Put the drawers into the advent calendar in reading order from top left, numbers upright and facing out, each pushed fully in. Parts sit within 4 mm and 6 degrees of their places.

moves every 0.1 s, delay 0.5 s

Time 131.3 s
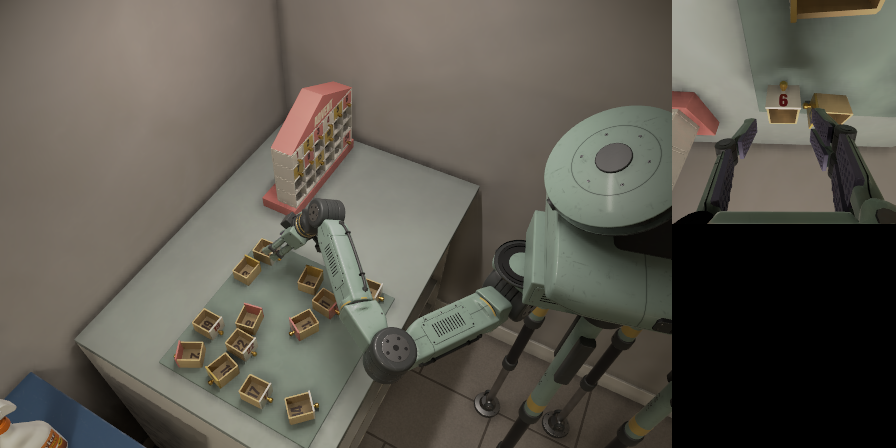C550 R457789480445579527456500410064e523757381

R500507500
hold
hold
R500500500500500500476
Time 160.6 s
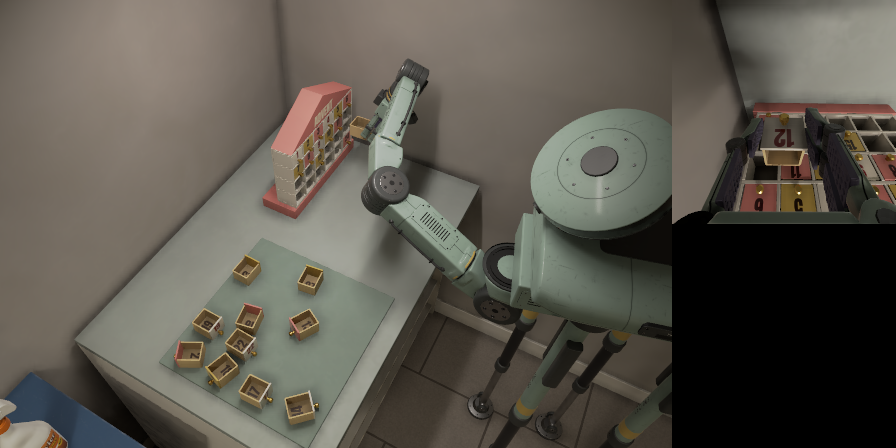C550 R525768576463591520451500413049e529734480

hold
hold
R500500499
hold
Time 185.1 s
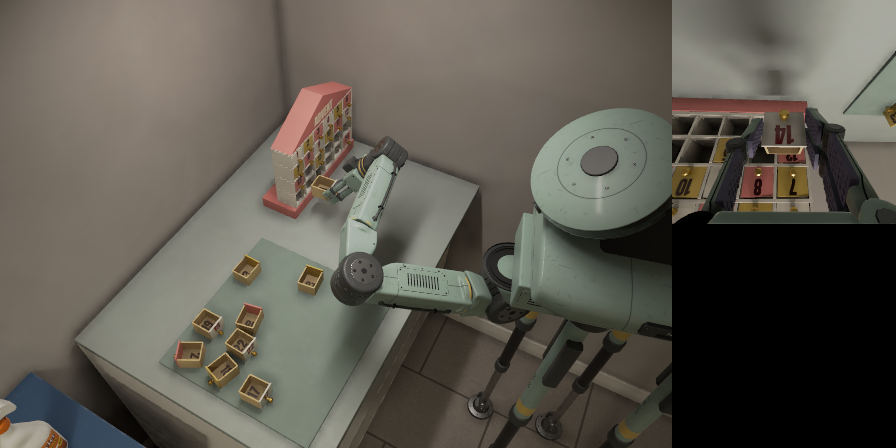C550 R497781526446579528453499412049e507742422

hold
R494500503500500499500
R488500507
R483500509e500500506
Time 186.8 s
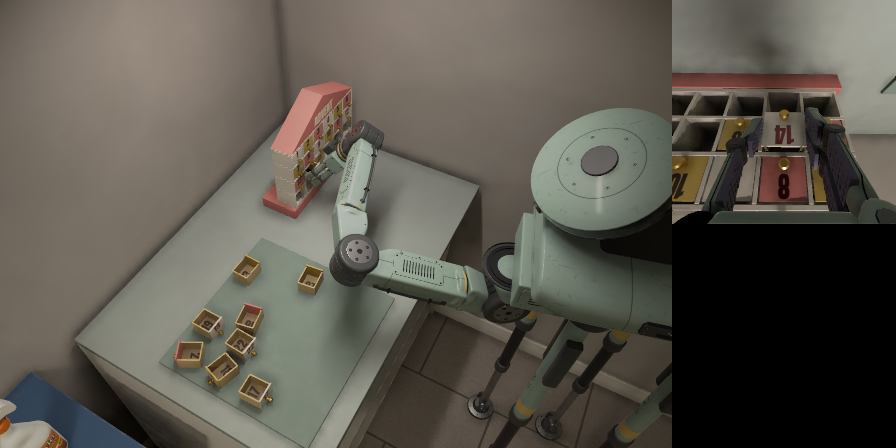C550 R484781539447579530451500413049e506744432

R507500496
R520500489
R524500491
R518499503e502495506
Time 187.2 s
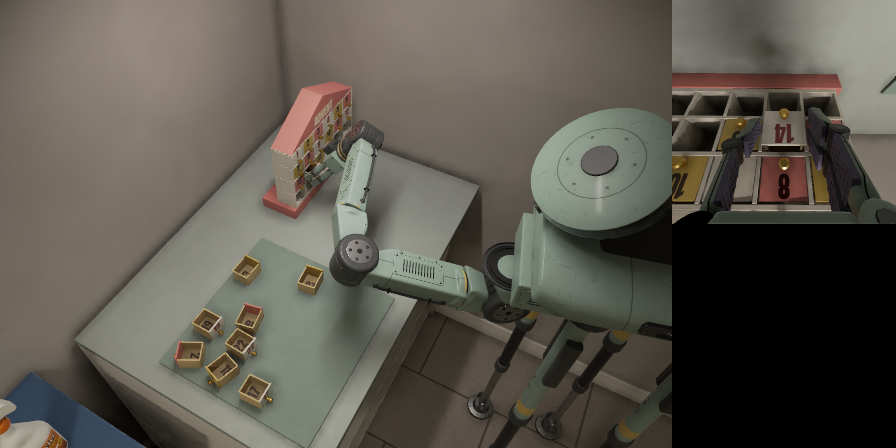C550 R484781539447579530451500413058e506744432

R505499514e503494515
R490500516
R482501513
R482500510
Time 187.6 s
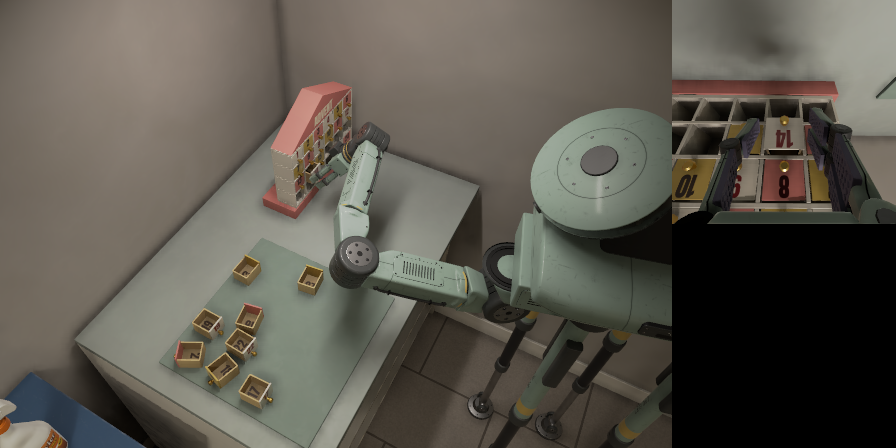C550 R490781536446579530451500413058e506744430

R488500507
R494500503
hold
hold
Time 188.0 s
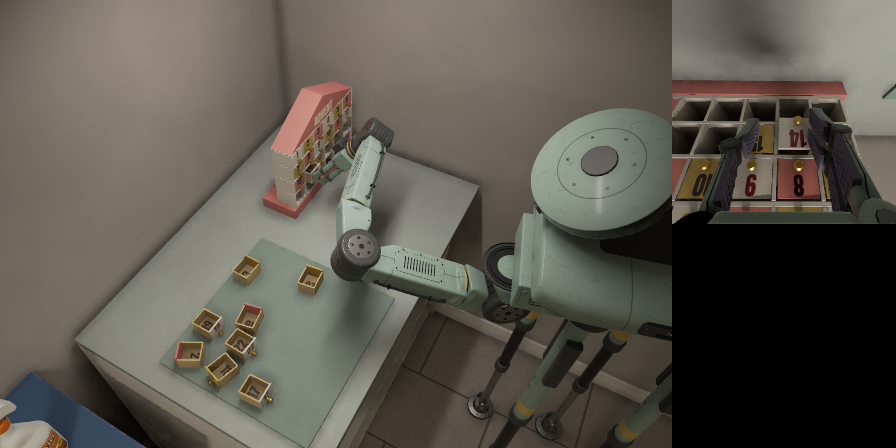C550 R488781542447579530451500413058e507743435

R510500491500499500506
R519500481500498500500e501493487
R516501470500492500500
R504502462500486500500
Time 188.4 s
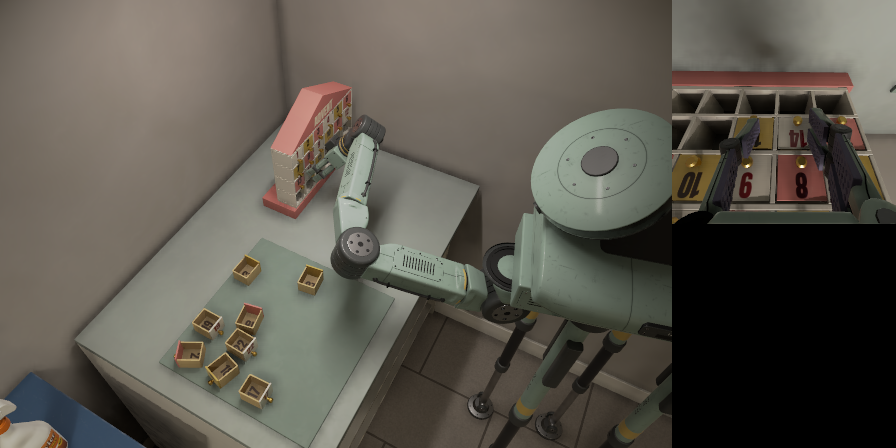C550 R485781544447579530451500413058e507744437

R492504461500482500500
R484504462499481500500e501496484
R481503463499481500500e502494486
R481503464499481500500e502495486
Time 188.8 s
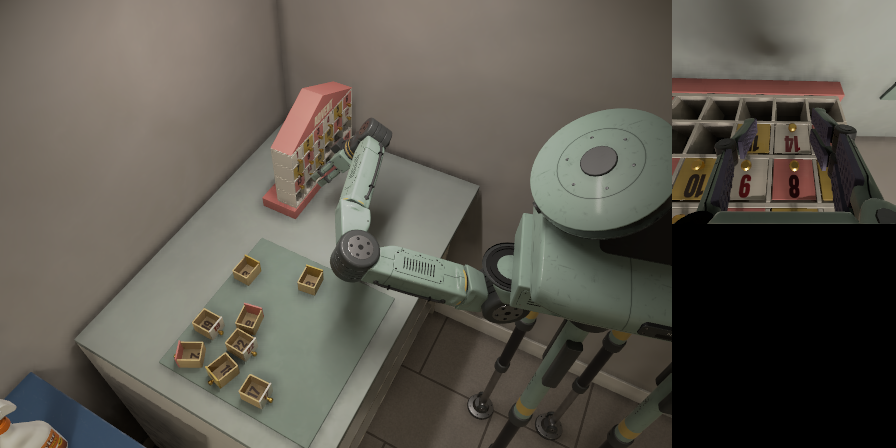C550 R490781537445579527456500410064e507742432

R481503463500480500500e502497487
R481503464500481500500e501499488
R481503464499481500500e501499488
R481504463499481500500e501500488
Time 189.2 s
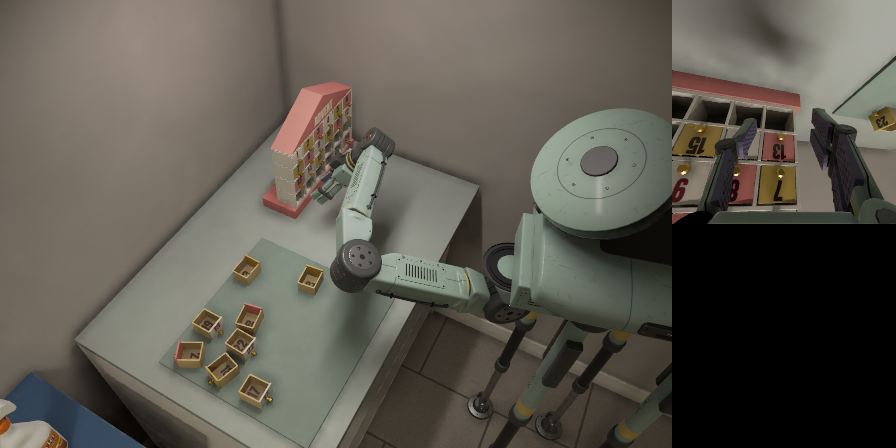C550 R485782521440579512481500402064e507741424

R482504464500481500500e502499489
R482503465500481500500
R482503465500481500500
R482503464499481500500
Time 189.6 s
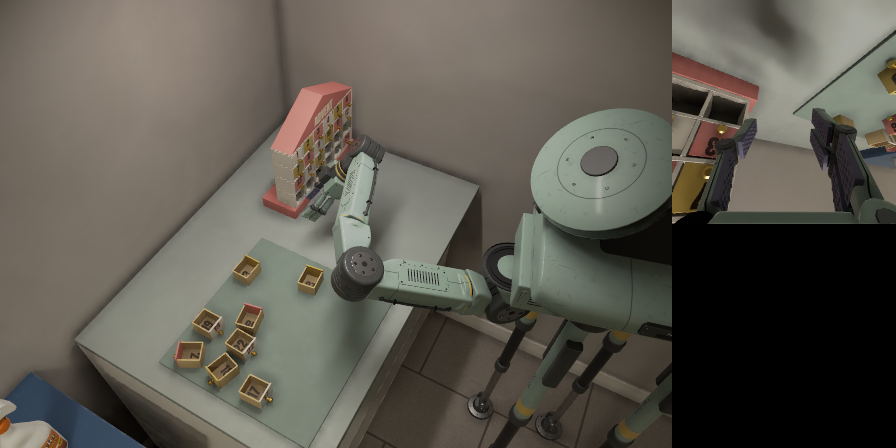C550 R476783505439579495509500400064e508740419

R482503465499481500500e501501491
R482503465500481500500e502500491
R482503465500481500500e503496491
R482504464500481500500e506489492
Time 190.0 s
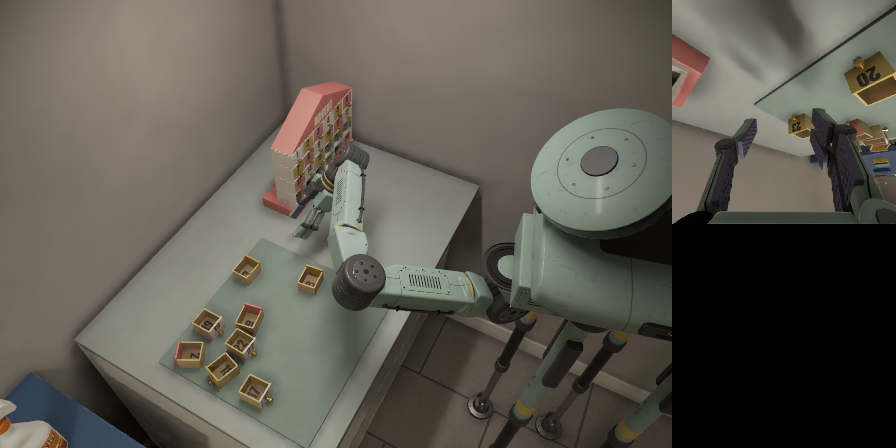C550 R469785490443579478536500407064e508741413

R482502464499481501500e505490494
R482502464499481500500e502498494
R482503465500481500500e500503494
R482504464500481500500e500505494
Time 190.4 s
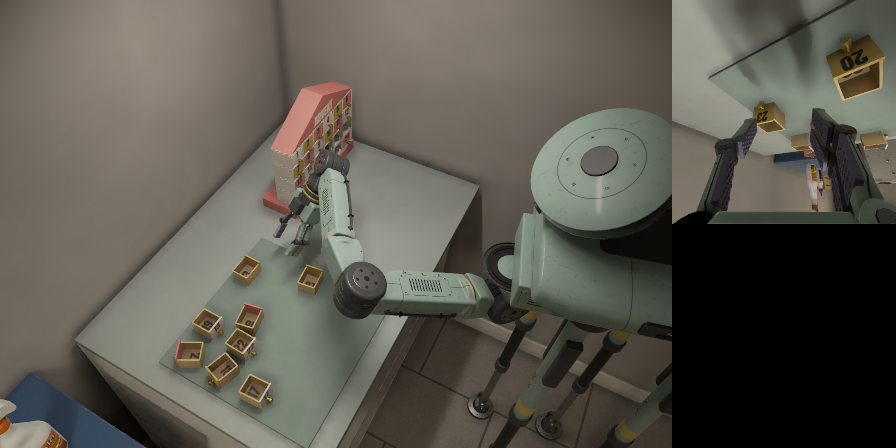C550 R462786477450579465558500419064e509741410

R483504465500482500500e499505496
R483503466500482500500e499504498
R485503470499484501500e500499501
R489502478499488501500e502493503
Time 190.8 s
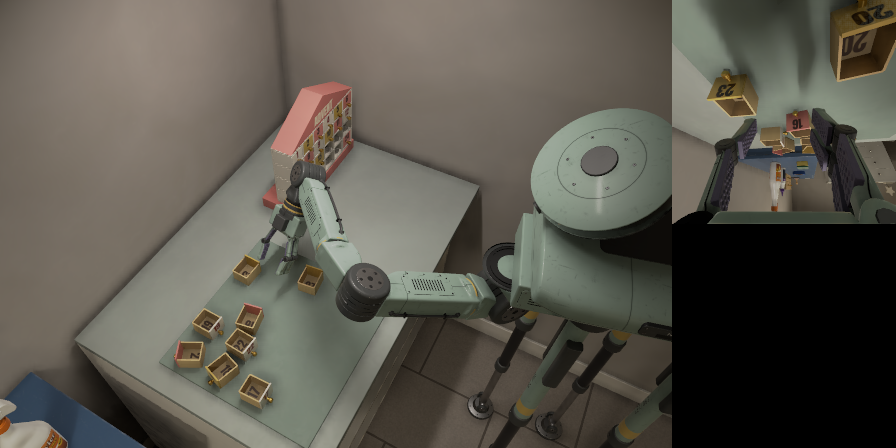C550 R453787460464579451581500441064e510739407

R494500488e502493502
R498499496500498500500
hold
R500500501
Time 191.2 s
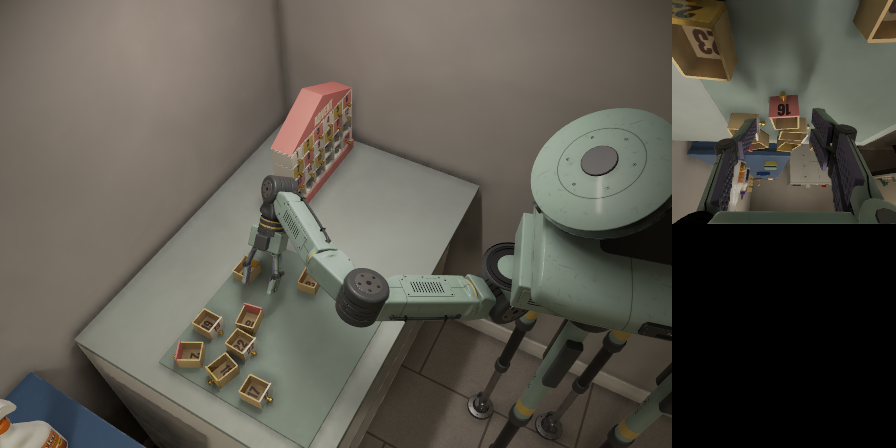C550 R446789445478579443593499464064e510741406

hold
hold
R499515498
R499529497
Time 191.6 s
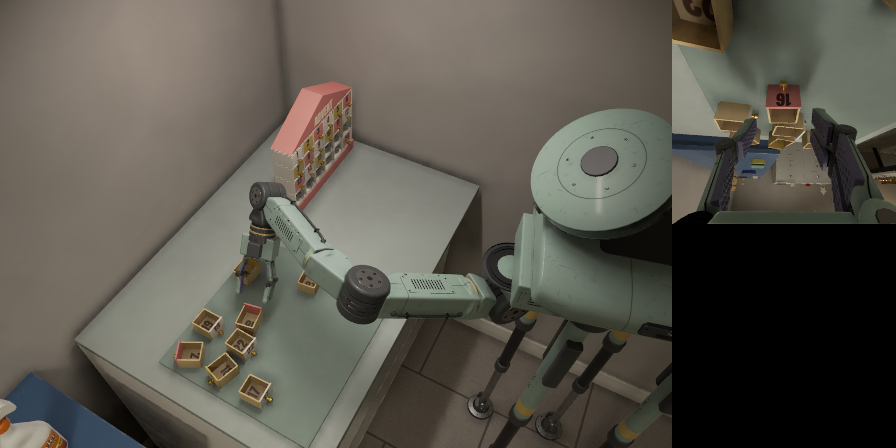C550 R444789442482579441595499470064e510739406

R498535496
R498530497e497512497
R500518498
R500507499
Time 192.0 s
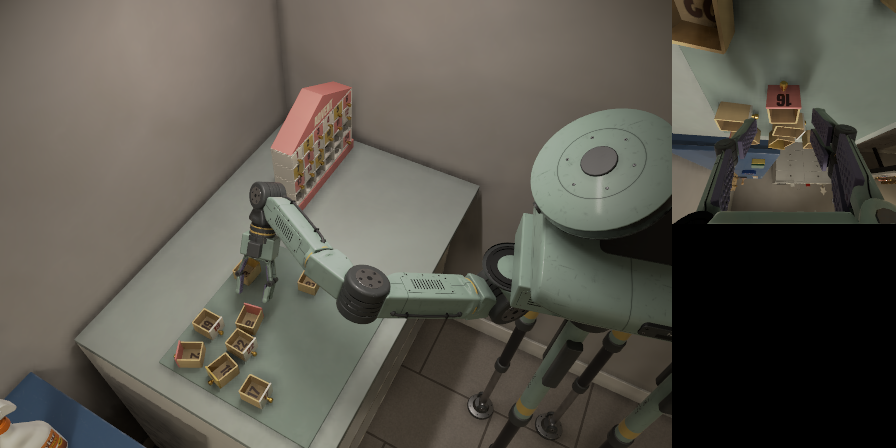C550 R444791442481579441595500469064e510740406

hold
hold
R500499500500501500476
hold
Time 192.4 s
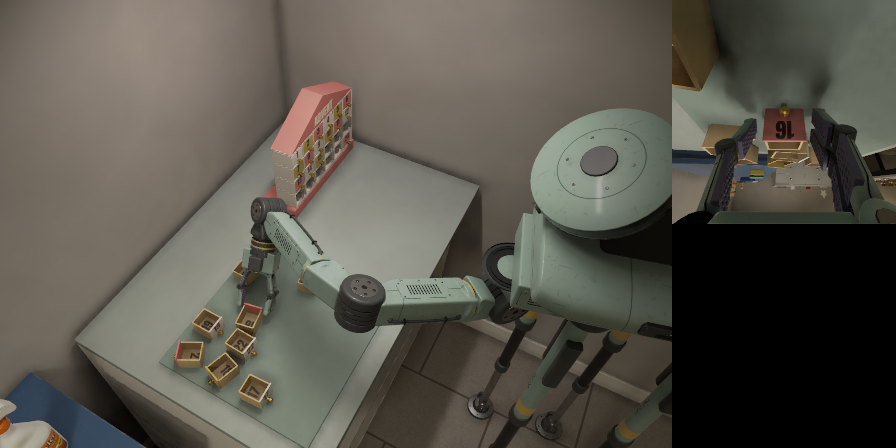C550 R443803441482579441595499469064e508745405

hold
hold
hold
hold
hold
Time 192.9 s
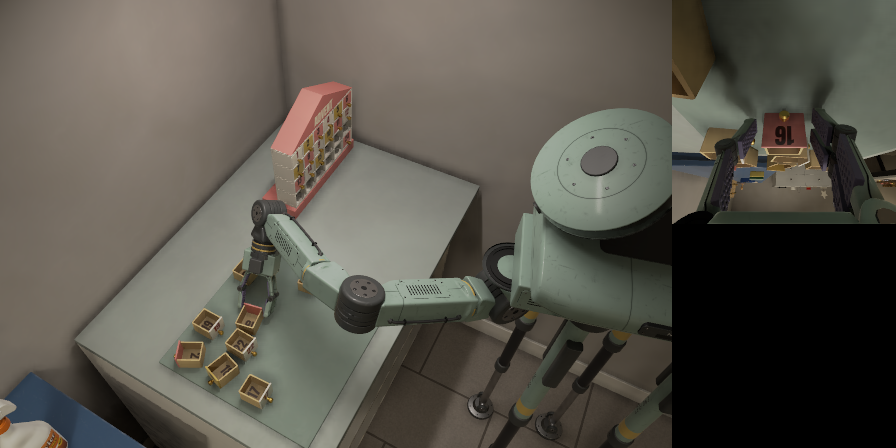C550 R443803441481579441595499469064e509745404

hold
R500498500
R500487500
R501472502
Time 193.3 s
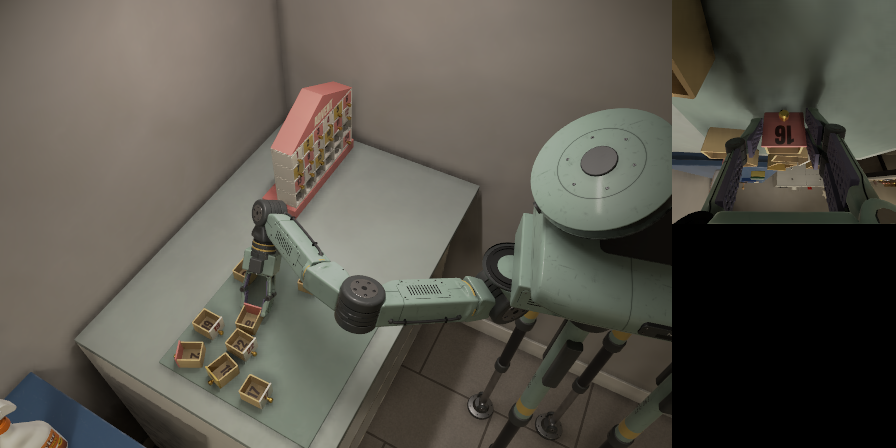C550 R443803441481579441595499468049e509745404

R506461509500504500500
R512460519500509500500e508476503
R518472529500513500500e507479504
R522487537500516500500e504487505
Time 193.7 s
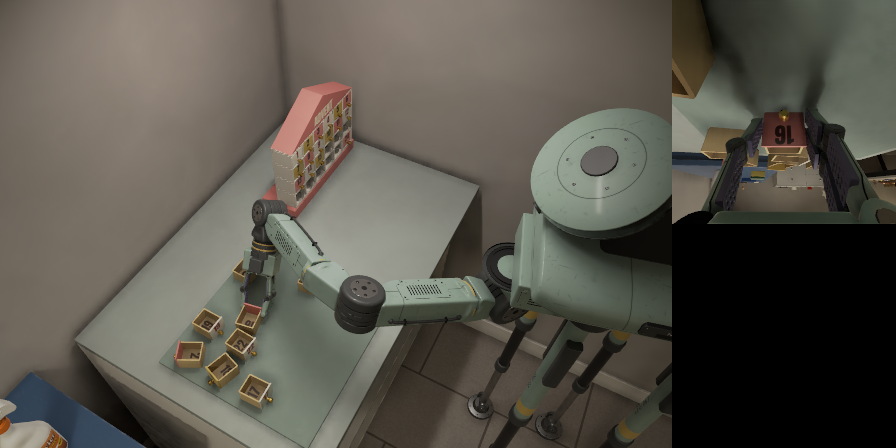C550 R444802441481579441595499468049e509745404

R524496541500518500500e502492506
R525498541500519500500e501494508
R525498542500519499500e500495509
R525498542500519499500e499496511
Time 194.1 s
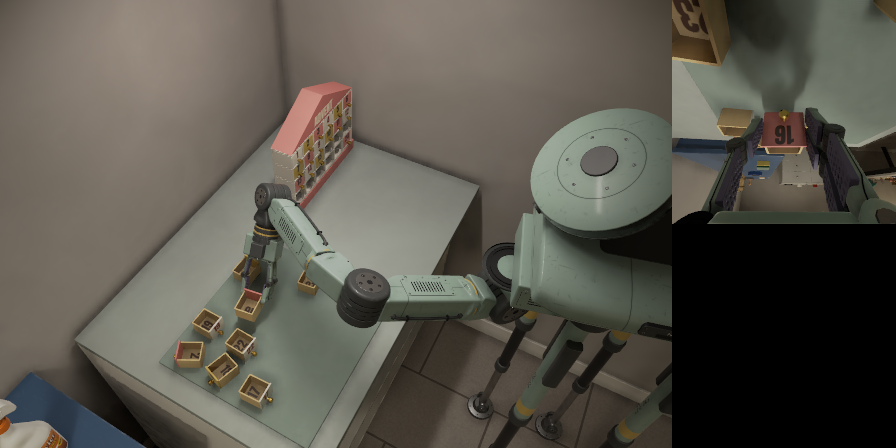C550 R446789445477579443593500463049e511738405

R525498541500518499500e499496512
R525498541501519500500e499497513
R524498540501518500500e499497513
R525498541500518500500e499497516
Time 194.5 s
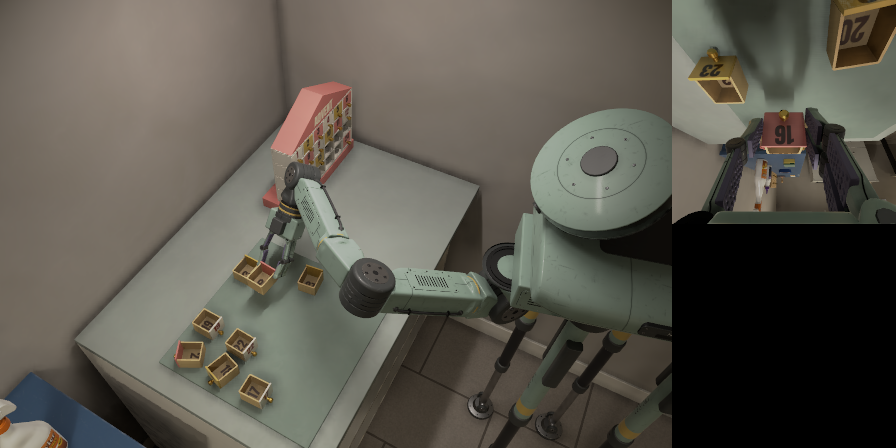C550 R456785461463579451580500440049e512734407

R525498541500518500500e499498517
R525498541500519499500e499499517
R524498541500519499500e499499517
R524498540500518500500e499500518
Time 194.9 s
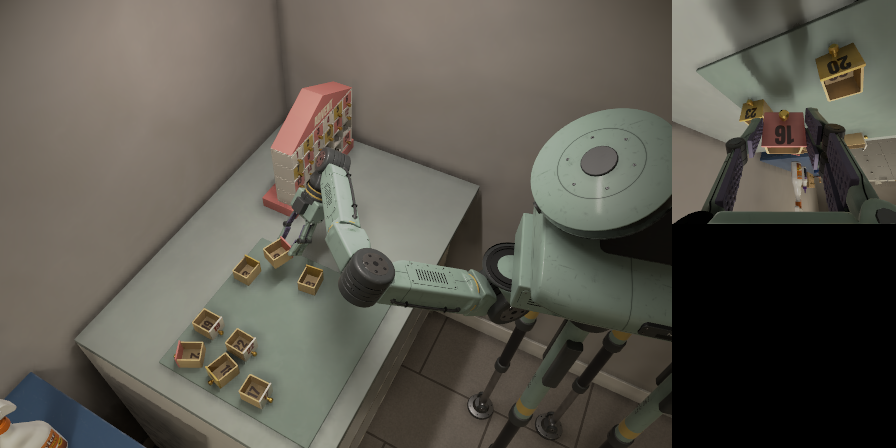C550 R467784479451579463561500420049e512732412

R525498542501519500500e499500519
R526498541501519500500e499501519
R526498541500519500500e496510521
R526498542500519500500e493518523
